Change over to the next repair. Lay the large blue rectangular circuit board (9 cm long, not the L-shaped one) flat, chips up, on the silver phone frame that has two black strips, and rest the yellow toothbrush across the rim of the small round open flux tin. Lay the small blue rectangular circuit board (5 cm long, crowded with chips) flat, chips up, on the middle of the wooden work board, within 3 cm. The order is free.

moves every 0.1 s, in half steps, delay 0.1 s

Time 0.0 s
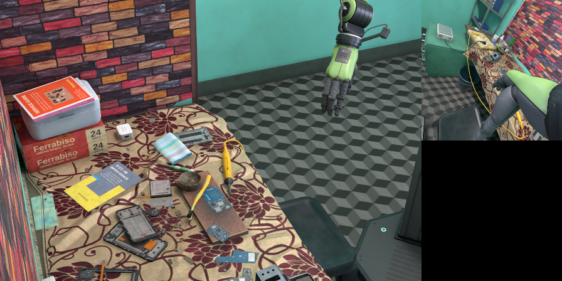C537 R582725594500600500457500410096t515488623i521606624m504606625r487607622e593636678

hold
Rm500498500
Ri498500500m500481499r500489501
Ri496500500m500456485r500458494
Ri495500500m502444462r502436467
Rm502457456r503447447
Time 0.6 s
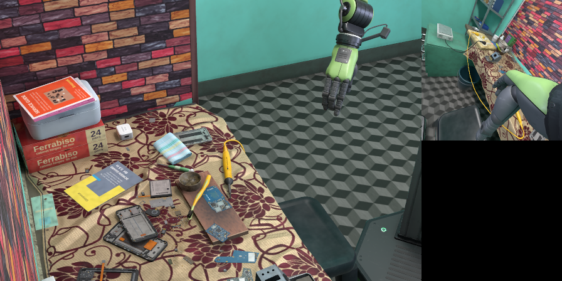C537 R582725594500600500457500410087t515488623i518605624m504574619r487580621e593636678

Ri498500500m502480467r502475456
Rm501495486r501495477
Rm500498493r500499493
Rt500501500i499499500m500500495r500500495
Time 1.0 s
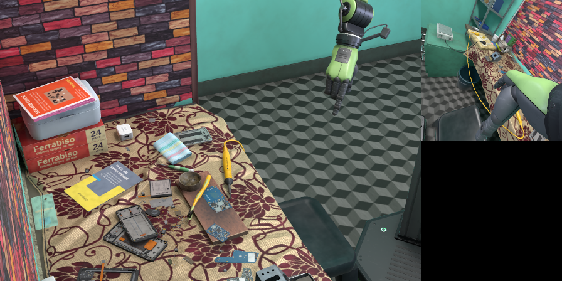C537 R582725594500600500457500410072t515488623i516605624m506543578r490539570e593636678

R485496490500506502500t500509501i499491501r500501496
R459488475501514506500t500512501i500489501
R435482457501524510500t500514500i500485497
R418476449502530514500t500512494i500487490
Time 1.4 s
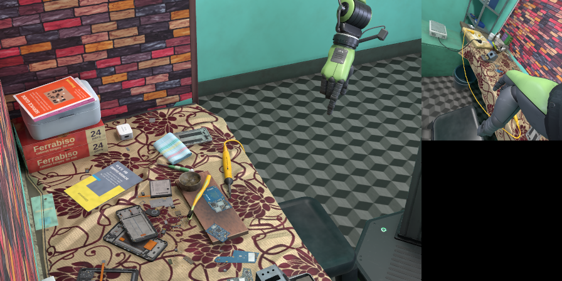C537 R574723590496600501449499414054t515499624i515593625m506543574r490540566e590638675

R411474446502534516500t500513487i501485483
R407470446500534516500t500512484i501489486
R407470446500536516500t501510487i502490492
R407468446500536514500t501513493i501490498
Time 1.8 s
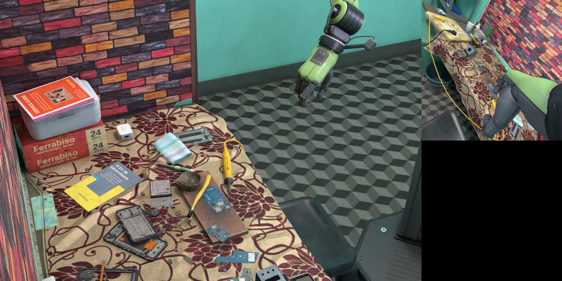C537 R555718580486599503430492429030t516515609i516576608m506543574r490540566e588647665

R405468445499534512500i501489500
R403464445499534512500t501511499i500495500
R401462447499534508500t501504500i500499500
R404462451499532506500t500501499i501495498m500500499r500500499
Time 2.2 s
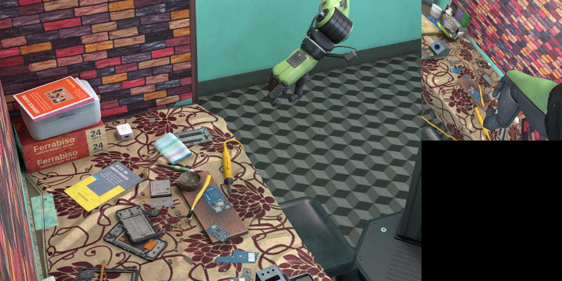C537 R536711568480598507415486449014t517527606i517567608m506543574r490540566e586658649

R402460453500532504500t500496500i501498500m500500501r500501500
R404458455500532502500t500501500i500498500m500500501r500501500
R402458455500530498500t500502500i500498500m500500501r501500500
R404458457498530496500t501510497i501491496m500500497r500500497
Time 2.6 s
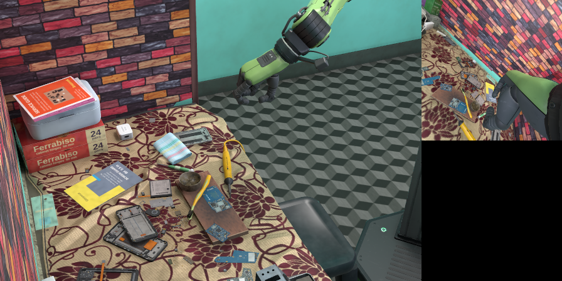C537 R519704560481598511407486467014t517526606i518565608m506543574r490541566e582661634

R403454459497528492500t500501500i500499500m500501500r500499500
R405454461495526491500t500500501i499503501
R407454463493524489500m500500502
R411454466490524487500
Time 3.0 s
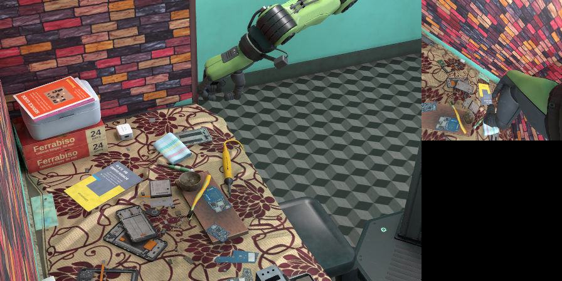C537 R497695549491599511401493489010t517529606i518565608m506544574r490540566e572655605

R427460474490518487500
R446468482493512491500
R467482492493506495500
hold
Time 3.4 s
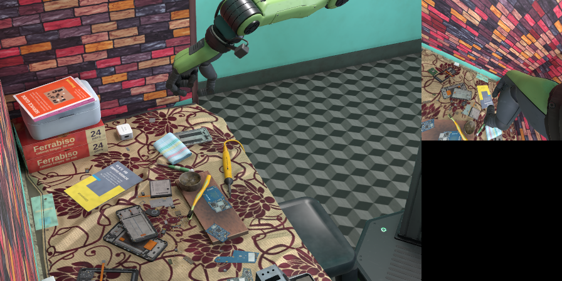C537 R486688544500600506400500499011t517529607i517565608m506543575r490540566e567643591

hold
R500498504500500502500
R500498502
R500500500
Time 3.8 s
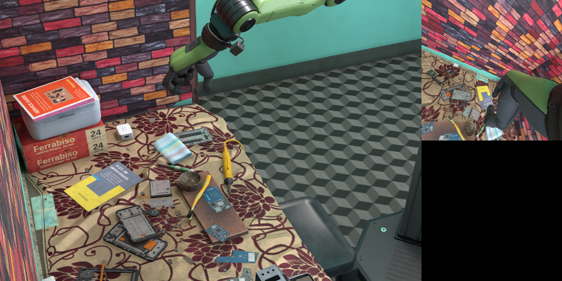C537 R485688545500600506400500499011t517529607i517565608m506543575r490540566e566643591

R500506500
R502514500e500514500
R502524500e500526500
R500534500e500536498
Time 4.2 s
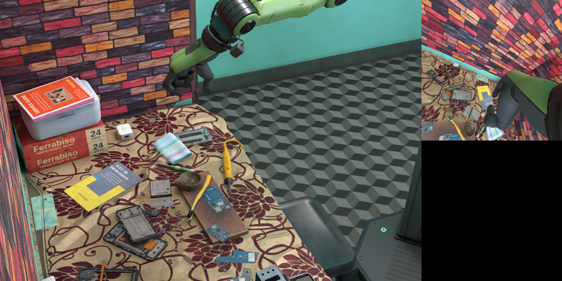C537 R485691545500600506400500499011t517529607i517565608m506543575r490540566e567645591

R498540498e500538498
R500548498e500544498
R502554500e502546498
R502550500e502544500
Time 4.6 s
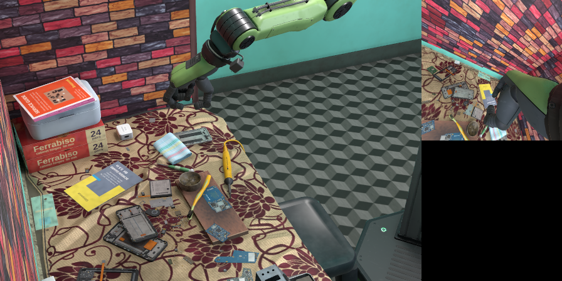C537 R485701545500600505400500499011t517529607i517565608m506543575r490540566e567654591

R500544500e500542500
R500542500e500542498
R500544500e500542500
R500540500e500542500
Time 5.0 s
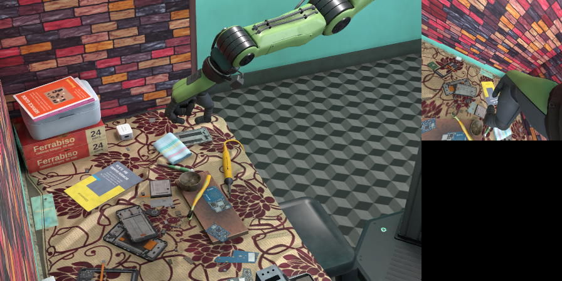C537 R485710545500600505400500499011t517529607i517565608m506543575r490540566e567663591

R500542500e500542500
R500540500e500542500
R500544498e500542498
R500544498e500544498
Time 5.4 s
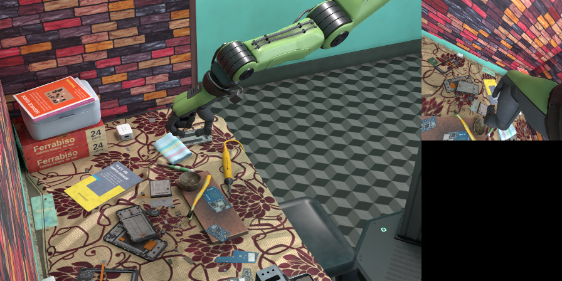C537 R485719545500600505400500499011t517529607i517565608m506543575r490540566e567672591

R502546498e500546500
R502546500e500546500
R500544500e500544500
R500546500e500544500
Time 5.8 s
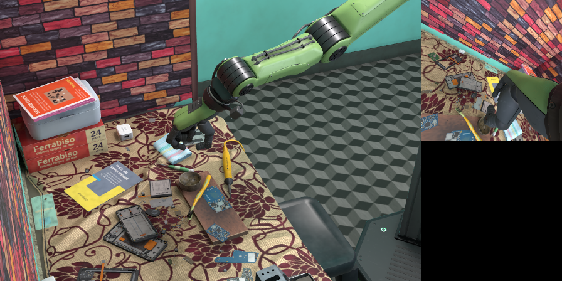C537 R485729545500600505400500499011t517529607i517565608m506543575r490540566e567682591

R500546500e500544500
R502544500e500544500
R500540500e500542500
R500542500e500542500
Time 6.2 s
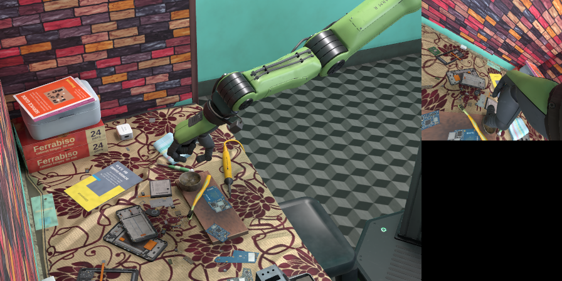C537 R485737545500600505400500499011t517529607i517565608m506543575r490540566e567689591

R500542500e500542498
R500542498e500542498
R500544498e500544498
R502542500e500546500
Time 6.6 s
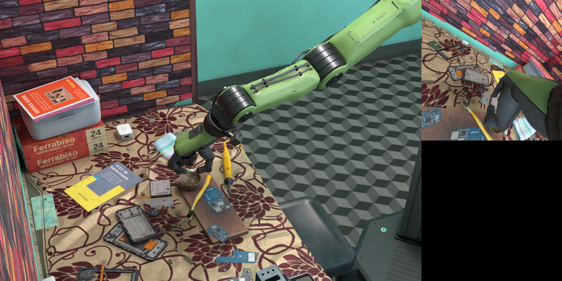C537 R485746545500600505400500499011t517529607i517565608m506543575r490540566e567698591

R502536500e500544500
R500526500e498534500
R500516500e498520498
Re500508500
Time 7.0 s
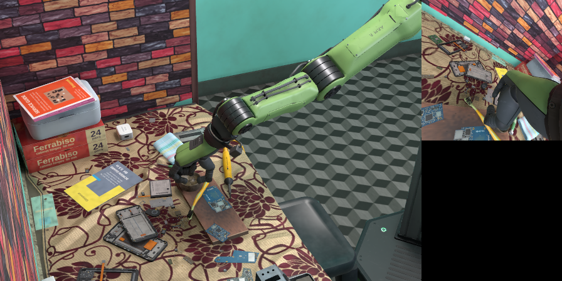C537 R485753545500600506400500499011t517529607i517565608m506543575r490540566e566708591

hold
hold
R500502500
hold
R500506500
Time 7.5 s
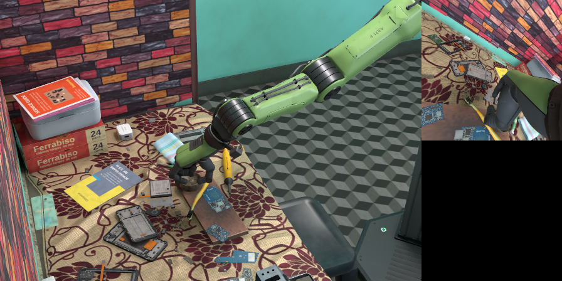C537 R485753545500600506400500499011t517529607i517565608m506543575r490540566e566708591

R504524504502498500500
R509546509504496500500
R510566513504494500500
R507572511502494500500
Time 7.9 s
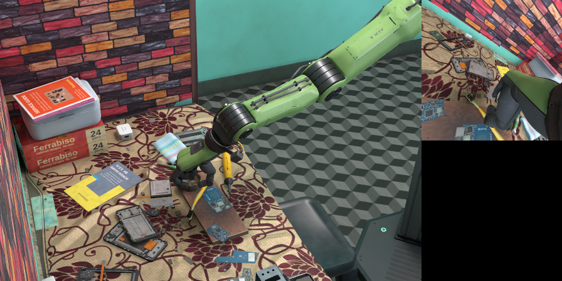C537 R486758545500600507400500498011t517529607i517565608m506543575r490540566e567709592

R507560507498496500500
R504540502
R502520500498500500500
R500506500
